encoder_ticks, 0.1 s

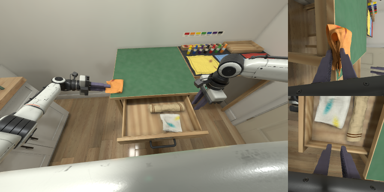R joints 102 69 -117 119 86 -74 -39, 381 -317 862, 0 0 -100, 100 -2 0, 24. L joints 49 31 -42 37 116 -75 -9, 602 198 810, 20 -87 -46, 11 -44 89, 21. Torso joints 362. Base. Head -6 54. Camera 142 -7 1321, 58 -6 -81, -10 -100 0
3203,2833,722,3399,3027,1207,1601,24,2601,2396,1576,2467,3367,1190,1946,21,362,0,0,2048,1984,2666

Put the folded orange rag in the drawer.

3203,2833,722,3399,3027,1207,1601,24,2600,2398,1577,2471,3367,1190,1946,18,362,0,0,2048,1982,2667
